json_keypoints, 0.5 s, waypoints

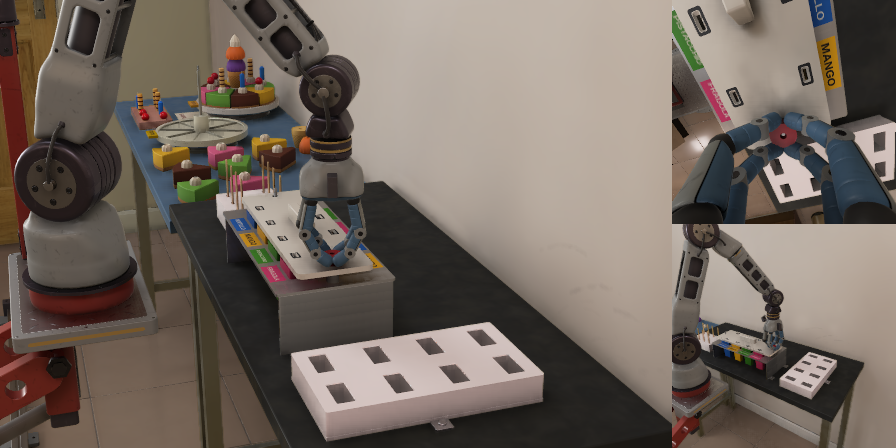R 635 -191 139, 0 0 -100, 96 -28 0, 2, tips 19 -10 144, 18 8 145, -18 7 144, -18 -8 145. Camera 223 -1509 698, 28 89 -35, 95 -31 -1
{"arm": {"points": [634.7, -190.2, 259.1, 624.3, -187.5, 139.1, 645.5, -193.6, 139.1], "thumb": [19.0, -9.9, 144.4], "index": [18.4, 8.2, 144.7], "middle": [-18.4, 6.8, 144.5], "ring": [-18.4, -7.8, 144.6]}}

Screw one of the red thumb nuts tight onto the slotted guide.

{"arm": {"points": [634.5, -189.7, 261.0, 633.6, -180.4, 140.9, 637.9, -199.9, 141.1], "thumb": [17.9, -1.5, 141.0], "index": [18.4, -4.4, 139.0], "middle": [-18.4, -5.8, 138.4], "ring": [-18.4, 5.4, 138.3]}}
